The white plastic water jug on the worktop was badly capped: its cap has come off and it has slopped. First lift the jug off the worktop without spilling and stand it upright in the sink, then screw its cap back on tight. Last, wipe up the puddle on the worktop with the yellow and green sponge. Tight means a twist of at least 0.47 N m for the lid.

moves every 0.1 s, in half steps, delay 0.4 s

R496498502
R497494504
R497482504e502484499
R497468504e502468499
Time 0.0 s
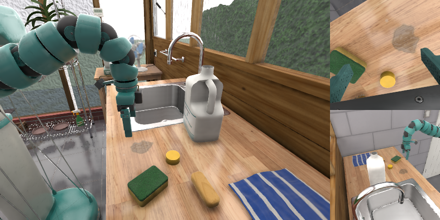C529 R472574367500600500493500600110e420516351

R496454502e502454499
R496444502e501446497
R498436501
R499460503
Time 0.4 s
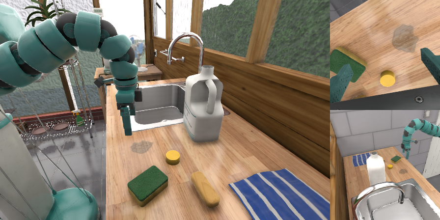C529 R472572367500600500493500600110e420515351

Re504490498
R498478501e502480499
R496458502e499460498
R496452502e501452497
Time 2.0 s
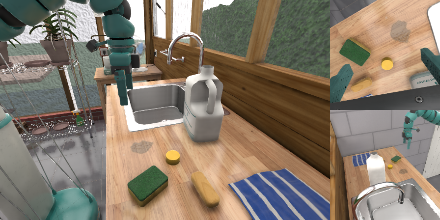C529 R472547367500600500493500600110e420489351

R531488524500496488493
R548484533501492481493
R566478546503490473493
R579472553505488468493
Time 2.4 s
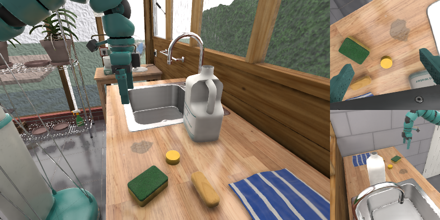C529 R473546367502600500492500600103e420489351

R586468558505488463493
R587468559505488463493
R588466561507486462493
R590466560507486462493
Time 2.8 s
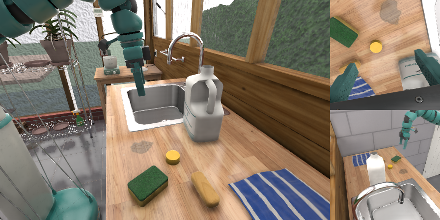C529 R484543375516599503486499599089e422488355

R589466558509488463500
R586466562509488463500
R585464560509488463500
R582466558510488465500
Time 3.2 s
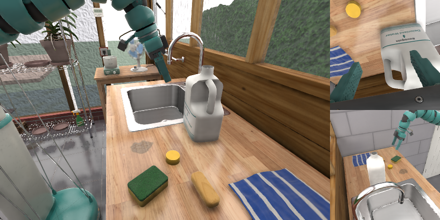C529 R501538386536593509478500597078e426487362

R571470550511490469500
R557476542509492475500
R539480529506494481500
R520486516502496487500
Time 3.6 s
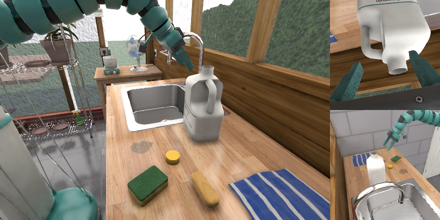C529 R522531400559578520468500595075e431488368

R508490510
Re513564511
Re512562509
hold
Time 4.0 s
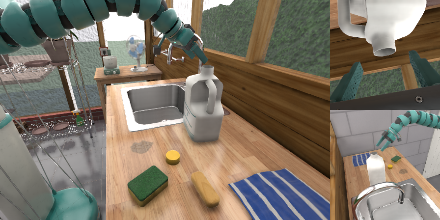C529 R532527407568568528463499593075e436491373

hold
R497496499
R495500503
R499504503501500497500
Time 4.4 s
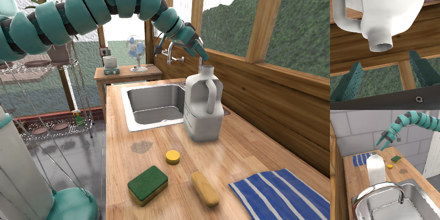C529 R533526409569566529461500592075e437495374

R505508504502500495500
R513518507503500494500
R521526509505500488500
R526532511506500485500
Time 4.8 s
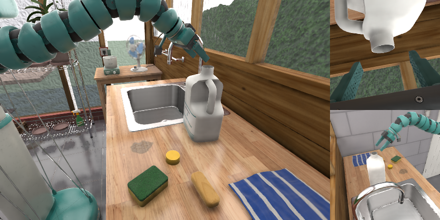C529 R534526408569566528462500592075e437499375

R528538510505500484500
R528534510505500484500e506534503
R522530511506500485500
R514520508504500491500
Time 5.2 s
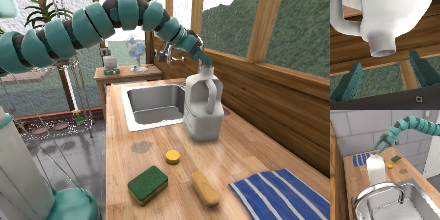C529 R538531409573561531462500592075e438504375

R508512507503500494500
R503502505
hold
R496496502
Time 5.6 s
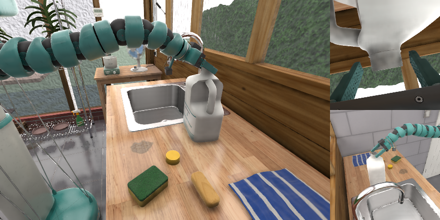C529 R543537411579553533462500592075e439511375

R496498502499500498493
R496498502
hold
hold
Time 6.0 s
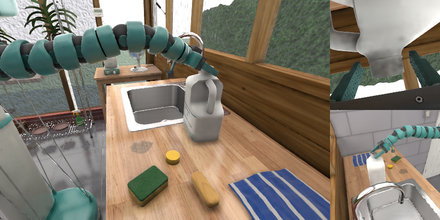C529 R545539411580550533462500592075e439514376

R496496502500500500493
hold
R496498502500500500493
hold
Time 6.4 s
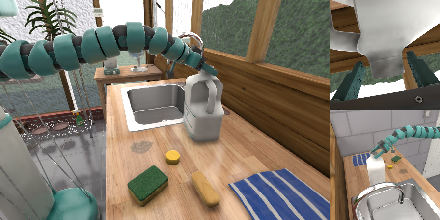C529 R545539411580550533462500592068e439514376

R496498505500500500493
hold
R497496499500502500493
hold
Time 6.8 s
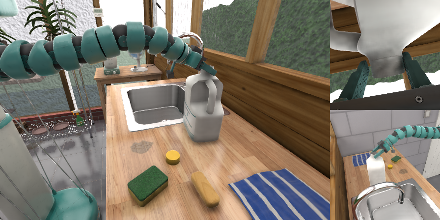C529 R545539411580550533462500592054e439514376

hold
hold
R497496499499500498493
hold
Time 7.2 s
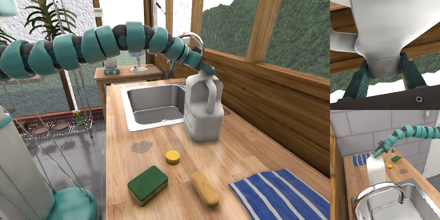C529 R545539412580550533462500592046e439514376

hold
R497490499
R495480503
R491460505
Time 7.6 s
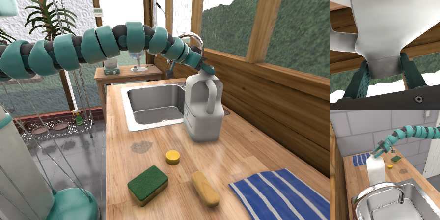C529 R545539412580550533462500592046e439514376

R482436510
R465414524
R444406540503496494500
R427432558506492494500
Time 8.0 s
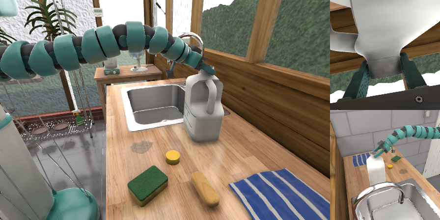C529 R545539412580551533462500592046e439514376

R418460567506490494500
R429482562503490494500e457530526
R444486547503492494500
R452480538502494492500
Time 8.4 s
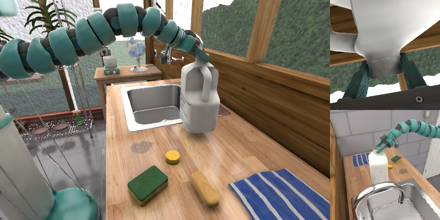C529 R537526416579552533461501592046e436509378

R451484540501494493500e470534546
R445484546502492495500e473550576
R441488550504492495500e465556590
R439490551506494494500e459546588
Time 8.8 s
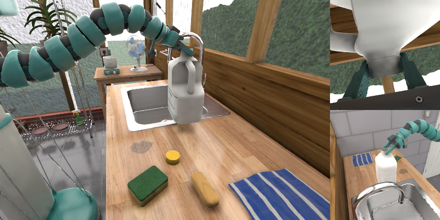C529 R524525427577552538456500590046e427513383

R429488557503494494500e453536597
R416486567503490494500e442530607
R407490576504488495500
R406490579506490494500
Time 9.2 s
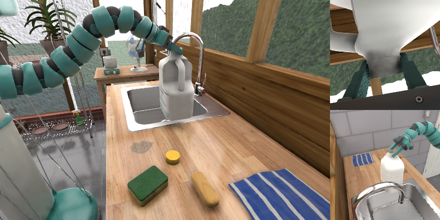C529 R513525435574552541451500587046e421521397

R412500569504492495500
R420508562503490496500e451534573
R437526551504492495500
R460548531504496491500
